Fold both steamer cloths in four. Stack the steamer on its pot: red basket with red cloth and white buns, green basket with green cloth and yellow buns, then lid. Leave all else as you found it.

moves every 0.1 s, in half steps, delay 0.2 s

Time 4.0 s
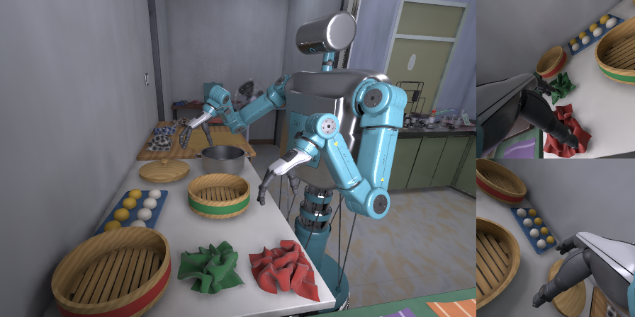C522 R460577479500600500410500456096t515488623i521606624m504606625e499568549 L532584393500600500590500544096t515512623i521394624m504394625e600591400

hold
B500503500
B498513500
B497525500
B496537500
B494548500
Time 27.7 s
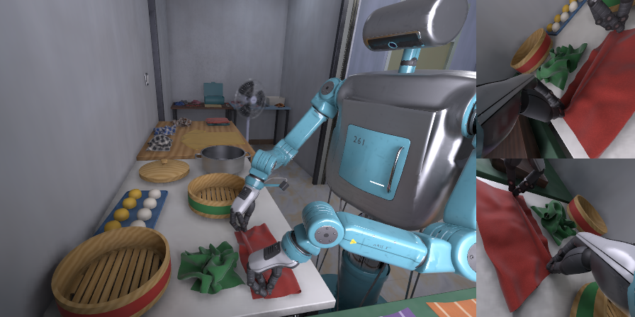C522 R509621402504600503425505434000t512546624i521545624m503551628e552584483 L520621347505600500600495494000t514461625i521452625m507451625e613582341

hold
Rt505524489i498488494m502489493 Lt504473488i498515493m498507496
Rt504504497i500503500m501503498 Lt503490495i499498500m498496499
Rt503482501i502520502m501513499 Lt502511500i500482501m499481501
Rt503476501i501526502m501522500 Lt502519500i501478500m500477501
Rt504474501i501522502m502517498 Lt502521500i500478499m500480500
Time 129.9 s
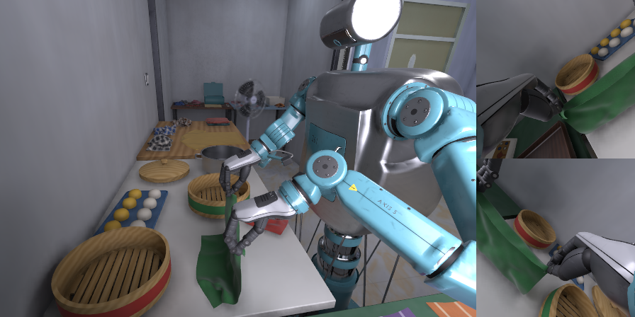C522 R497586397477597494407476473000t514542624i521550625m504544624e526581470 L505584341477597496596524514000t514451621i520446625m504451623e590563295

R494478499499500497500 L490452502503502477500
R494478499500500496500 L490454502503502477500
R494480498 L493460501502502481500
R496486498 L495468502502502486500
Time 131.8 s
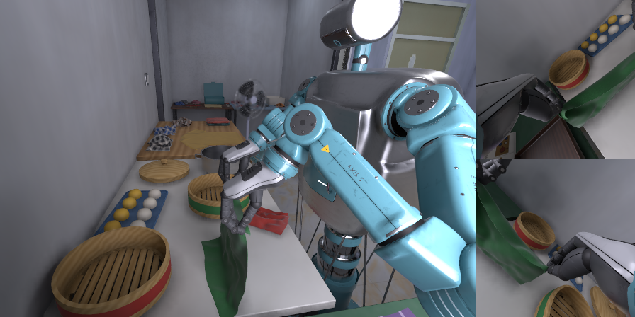C522 R497580398481598494406480472000t514543624i521550625m504544624e525580467 L506574343502600500599498513000t514451621i520446625m504451623e573560297

R517520507502500496500 L524542506501500494500
R517522505502500496500 L524542504501500494500
R515524505502500496500e508508512 L522542505501500494500
R514526504502500496500e508508512 L520540504501500494500
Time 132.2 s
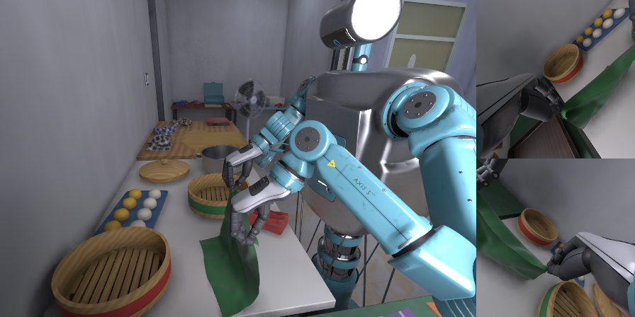C522 R501584399484599495406483472000t514543624i521550625m504544624e527581469 L511582344506600501599494513000t514451621i520446625m504451623e578562297

R514526504502500496500e510508511 L520538504501500494500
R512524503e511510509 L517534501500500496500
R510522502500500496500e509508508 L516532503500500496500e518498495
R508522501 L513528501502500496500
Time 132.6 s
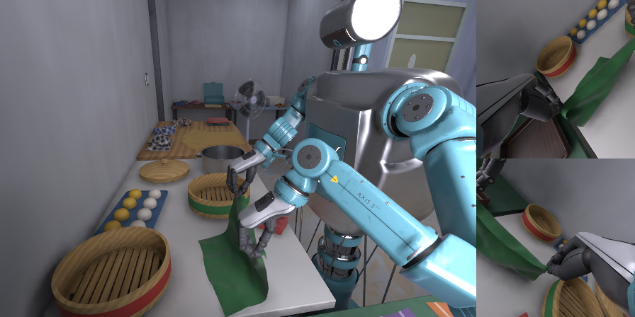C522 R504589400486599496405486471000t514543624i521550625m504544624e529583471 L516590345510599501599490513000t514451621i520446625m504451623e583563297

R506518501 L510524502502500496500
R506512501 L506514501
hold
hold
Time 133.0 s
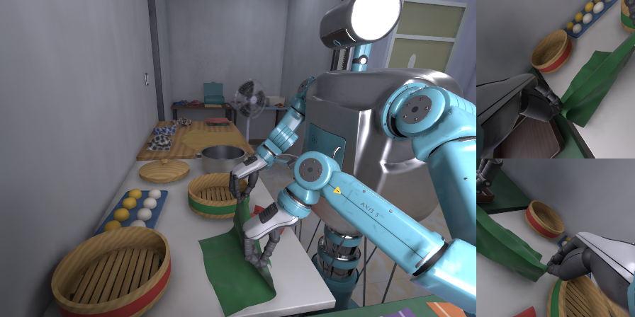C522 R506593400488599496405488471000t514543623i521550625m504544624e531585473 L519596345513599502598487512000t514451621i520446625m504451623e586563296

hold
L500500500
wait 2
R491504496 L494504498499500502500
R481508494501496498500 L490508493498498504500
R475512491501494498500 L486512492498496504500
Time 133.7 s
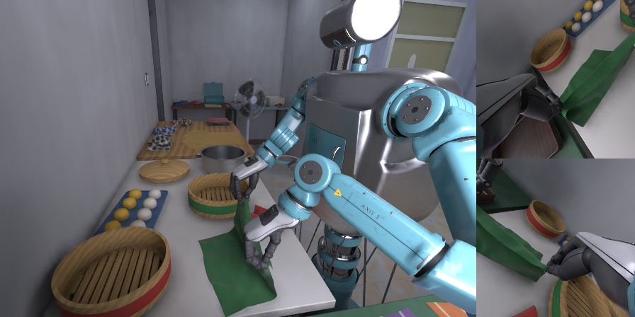C522 R506594400488599496405488471000t514543623i521550625m504544624e531585473 L519597345513599502598486512000t514451621i520446625m504451623e587563296

R475514491500494500500 L486512492500494504500
R474516491500494500500 L486514492499494506500
R472518490500494500500 L484518491499494506500
R471522487501492498500 L482520490499494506500
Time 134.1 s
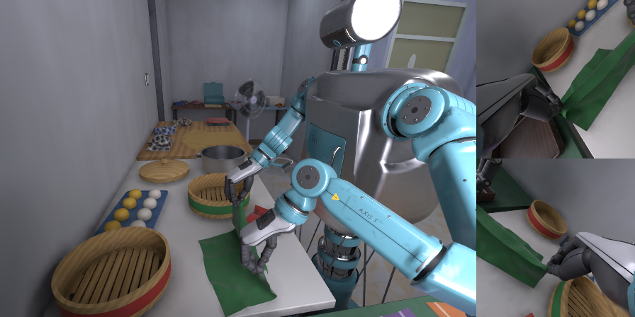C522 R502596399489599496406488468000t514543623i521550625m504544624e530584474 L516599344511599502598489515000t514451621i520446625m504451623e587564296

R471524487501492498500 L482522490499494506500
R470528489501494498500 L485526489498494506500
R470530489500494500500 L484528491498494504500
R472532490500494500500 L484530491498494504500
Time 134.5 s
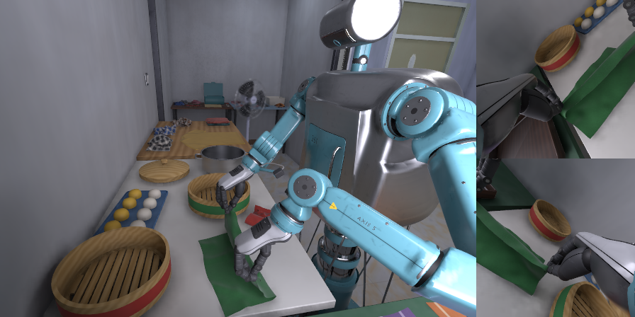C522 R496600396490599496407490463000t514543623i521550625m504544624e529583475 L513603341506600502598493519000t514451621i520446625m504451623e588565297

R474534491499494497500 L484530491499496506500
R476536490499494497500e494496504 L488532493499496506500
R480536491501496498500e495496502 L490532493498496504500
R482536492500496500500e497498501 L490530493499496502500
